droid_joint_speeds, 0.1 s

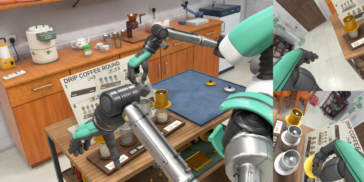R joints 105 31 -73 88 90 -73 5, 562 -9 219, -1 -1 -100, 60 80 -1, 8, tips 15 35 124, 24 58 126, 7 57 125, -10 41 61, -21 40 55. L joints 114 114 -69 124 98 -85 11, 349 447 243, 0 0 -100, -100 1 0, 96, tips 15 12 123, 21 -106 124, 4 -106 125, -13 -107 122, -28 -104 102. Torso joints 199. Base. Camera -84 818 685, 56 -70 -43, -80 -60 -7

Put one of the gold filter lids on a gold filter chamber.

[0.11, -0.62, -0.12, -0.33, -0.16, 0.08, 0.31, 1.00, 0.000, 0.000, 0.000, 0.000, 0.000, 0.000, 0.000, 0.000, 0.000, 0.000, 0.000, 0.000, 0.000, 0.000, 0.000, 0.01, 0.01, 0.01, 0.00, 0.01, -0.01, 0.00, 0.00, 0.000, 0.000, 0.000, 0.000, 0.000, 0.000, 0.000, 0.000, 0.000, 0.000, 0.000, 0.000, 0.000, 0.000, 0.000, -0.002, 0.000, 0.000, 0.00]
